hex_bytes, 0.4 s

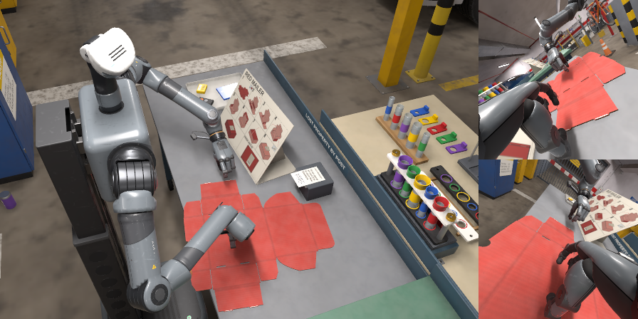R -28 1311 908, -6 100 0, -3 0 100, 39, tips 17 9 116, 27 84 117, 6 44 75, -13 40 66. L -62 1309 1205, 14 94 -30, -39 34 86, 30, tips 17 -15 108, 27 -78 109, 6 -44 75, -13 -40 67. Base. Camera 1353, 0 71 70, 100 0 0

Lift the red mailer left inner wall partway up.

6CF8C67F380B8097B997C8008008008008008008008008008008008006E98507E57FF7EC7B9B0C8008008008008008008008008008008008006D08047A9
